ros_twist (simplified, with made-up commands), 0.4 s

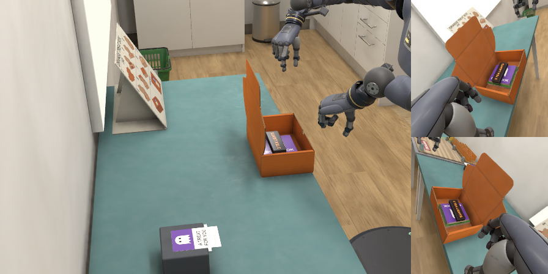R 442 -223 210, -4 17 -98, 72 69 10, 36, tips 15 11 125, 15 81 125, 6 44 75, -10 40 66, -21 39 60. L 418 226 212, -3 -18 -98, -76 65 -9, 32, tips 15 -13 124, 15 -77 125, 6 -44 75, -10 -40 67, -21 -39 60. Base. Camera 842 1507 952, -5 -87 -50, -100 8 -4

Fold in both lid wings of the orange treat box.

right_twist: {linear: {x: 0.117, y: 0.021, z: 0.010}, angular: {x: 0.28, y: 0.13, z: -0.67}}
right_gripper: {position: 0.021}
right_thumb: {thumb_x: 0.000, thumb_y: 0.012, thumb_z: 0.000}
right_index: {index_x: 0.000, index_y: -0.011, index_z: 0.000}
right_middle: {middle_x: 0.000, middle_y: 0.000, middle_z: 0.000}
right_ring: {ring_x: 0.000, ring_y: 0.000, ring_z: 0.000}
right_little: {little_x: 0.000, little_y: 0.000, little_z: 0.000}
left_twist: {linear: {x: 0.100, y: -0.009, z: 0.007}, angular: {x: -0.28, y: 0.11, z: 0.68}}
left_gripper: {position: 0.019}
left_thumb: {thumb_x: 0.000, thumb_y: -0.005, thumb_z: 0.000}
left_index: {index_x: 0.000, index_y: 0.012, index_z: 0.000}
left_middle: {middle_x: 0.000, middle_y: 0.001, middle_z: -0.005}
left_ring: {ring_x: 0.000, ring_y: 0.000, ring_z: 0.000}
left_little: {little_x: -0.001, little_y: -0.001, little_z: -0.002}
cmd_vel: {linear: {x: 0.000, y: 0.000}, angular: {z: 0.000}}
